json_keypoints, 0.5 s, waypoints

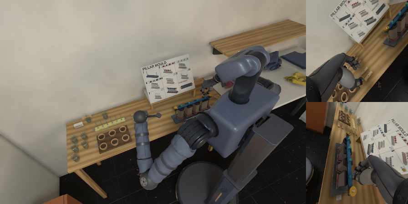R 402 -258 184, -1 -1 -100, 67 74 -1, 0, tips 15 41 125, 21 53 125, 4 52 124, -10 40 66, -21 39 59. L 431 267 216, 0 0 -100, -87 50 0, 31, tips 16 -24 124, 24 -70 125, 7 -70 125, -10 -40 66, -22 -39 59. Base. Camera -176 536 1097, 60 -34 -72, -56 -83 -8
{"right": {"points": [402.4, -257.7, 303.5, 395.0, -265.6, 183.6, 408.5, -250.9, 183.5], "thumb": [14.6, 41.1, 124.7], "index": [20.7, 52.9, 124.8], "middle": [3.8, 51.7, 123.7], "ring": [-10.0, 40.2, 65.6], "little": [-21.2, 39.3, 59.2]}, "left": {"points": [431.1, 267.1, 336.1, 409.1, 279.9, 216.1, 453.2, 254.4, 216.1], "thumb": [15.8, -23.9, 123.8], "index": [23.6, -69.6, 125.2], "middle": [6.5, -70.1, 124.8], "ring": [-10.1, -40.0, 65.8], "little": [-21.7, -39.2, 59.2]}, "base": [0.0, 0.0, 0.000]}

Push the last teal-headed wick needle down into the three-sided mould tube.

{"right": {"points": [423.7, -267.7, 389.5, 388.4, -290.9, 269.6, 459.3, -245.9, 269.4], "thumb": [14.6, 5.4, 124.4], "index": [23.0, 86.8, 125.7], "middle": [5.9, 89.2, 125.4], "ring": [-10.0, 40.1, 65.5], "little": [-21.5, 39.3, 58.5]}, "left": {"points": [430.0, 267.9, 335.8, 408.3, 280.6, 215.8, 452.1, 255.2, 215.9], "thumb": [15.7, -24.0, 123.8], "index": [23.6, -69.5, 125.1], "ring": [-10.1, -40.2, 65.2], "little": [-21.5, -39.2, 59.3]}}
